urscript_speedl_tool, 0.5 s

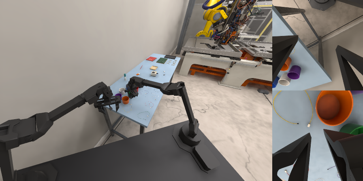R -50 582 620, -13 99 6, -52 -12 84, 23. L -166 480 377, 1 100 3, -97 2 -26, 66. Camera 668, 0 63 78, 100 0 0

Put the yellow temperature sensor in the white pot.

speedl(in_tool([-0.003, -0.043, 0.056, 0.10, -0.03, 1.32]), a=5) # right
rq_move(167) # right
speedl(in_tool([0.000, 0.000, 0.000, 0.00, 0.00, 0.00]), a=5) # left
rq_move(0) # left
